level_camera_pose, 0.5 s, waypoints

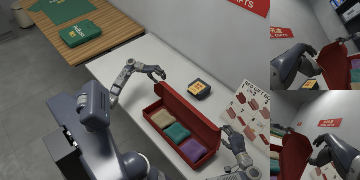R 373 1137 685, -29 53 80, -1 -83 55, 50, tips 15 14 124, 24 79 126, 6 79 125, -10 40 66, -22 39 59. L 81 1136 1097, 66 53 -54, -51 84 20, 50, tips 15 -14 124, 23 -80 126, 6 -79 125, -10 -40 66, -21 -39 60. Base. Camera 1382, -5 74 67, 100 7 0
R593784421471553580499417555050t500500500i500500500m500500500r500500500l500500500 L520784524566553446449584520050t500500500i500500500m500500500r500500500l500500500 B500500500

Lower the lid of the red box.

R585787423471553580499416555050r500500499l501500499 L519787516566553446449584519050
